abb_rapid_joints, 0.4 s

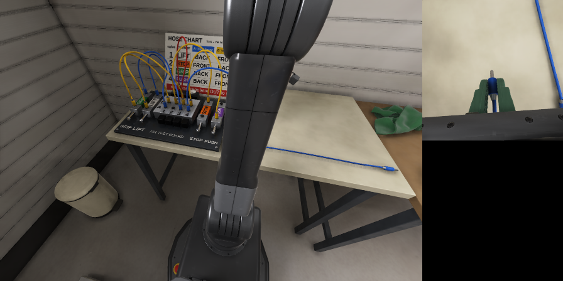R joints -4 18 93 -17 67 -68, 486 -95 97, 6 -27 -96, -98 19 -11, 13. Torso joints 287. Base. Head 13 48. Camera -92 18 506, 65 15 -74, 23 -97 0
MoveAbsJ [-3.8,18.0,93.2,-17.1,67.3,-68.0], vmax, fine, tool0;
g_MoveTo 13.5;
Set_torso [286.7];
Set_base [0.0,0.0,0.0];
Set_head [13.1,48.0];

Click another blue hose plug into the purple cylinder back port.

MoveAbsJ [-3.4,18.1,86.3,0.0,69.0,-70.6], vmax, fine, tool0;
g_MoveTo 0.3;
Set_base [-0.2,-0.1,0.0];
